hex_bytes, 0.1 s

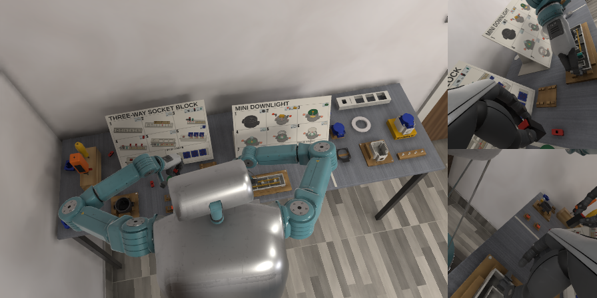R -55 1441 639, -1 100 0, -98 -1 -18, 22, tips 15 21 125, 15 73 126, 6 44 73. L -256 1342 663, 0 100 0, -63 0 -77, 13, tips 15 -33 124, 21 -60 125, 4 -61 125. Base. Camera 1498, -4 87 49, 100 4 0

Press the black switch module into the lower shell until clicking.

7AC7787378007FC8F7C348008008008008008008047FD8108A778A819801801889FF0800800800800800800800800800800800800
